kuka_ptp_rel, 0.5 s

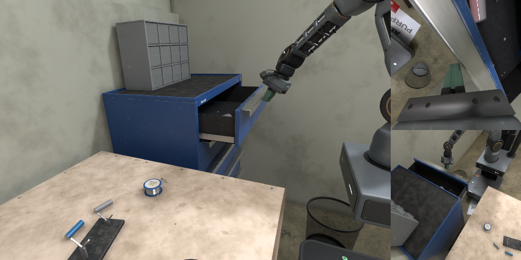R joints 41 17 113 -147 -34 -132, 455 -265 176, 45 1 -89, 82 -40 41, 0. Torso joints 419. Camera 322 720 407, 42 -84 -36, -90 -43 -5

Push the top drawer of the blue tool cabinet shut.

PTP_REL {A1 -6.35, A2 10.52, A3 -15.61, A4 -3.99, A5 -0.92, A6 10.81}
